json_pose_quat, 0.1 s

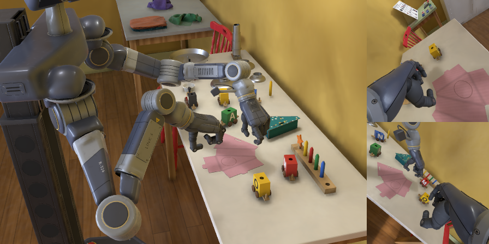R 426 -147 183, 13 6 -99, 93 33 14, 19, tips 17 23 106, 17 70 108, 6 43 74, -10 40 66, -21 39 59. L 580 19 83, 0 0 -100, -39 92 0, 22, tips 17 -21 106, 17 -73 107, 6 -43 74, -10 -40 65, -21 -39 59. Base. Camera 354 -1183 876, 0 86 -50, 100 -4 -6
{"right": {"position": [0.426, -0.147, 0.183], "rotation": [0.038, 0.574, 0.816, 0.062], "gripper": 0.019, "thumb": [0.017, 0.023, 0.106], "index": [0.017, 0.070, 0.108], "middle": [0.006, 0.043, 0.074], "ring": [-0.010, 0.040, 0.066], "little": [-0.021, 0.039, 0.059]}, "left": {"position": [0.580, 0.019, 0.083], "rotation": [0.001, -0.198, 0.980, 0.000], "gripper": 0.022, "thumb": [0.017, -0.021, 0.106], "index": [0.017, -0.073, 0.107], "middle": [0.006, -0.043, 0.074], "ring": [-0.010, -0.040, 0.065], "little": [-0.021, -0.039, 0.059]}, "base": [0.000, 0.000, 0.000]}

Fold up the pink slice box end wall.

{"right": {"position": [0.435, -0.098, 0.174], "rotation": [0.046, 0.546, 0.833, 0.076], "gripper": 0.016, "thumb": [0.017, 0.027, 0.105], "index": [0.018, 0.065, 0.106]}, "left": {"position": [0.579, 0.019, 0.065], "rotation": [0.002, -0.198, 0.980, 0.000], "gripper": 0.024, "thumb": [0.016, -0.020, 0.106], "index": [0.016, -0.074, 0.107], "middle": [0.006, -0.043, 0.075], "ring": [-0.010, -0.041, 0.066], "little": [-0.021, -0.039, 0.060]}}
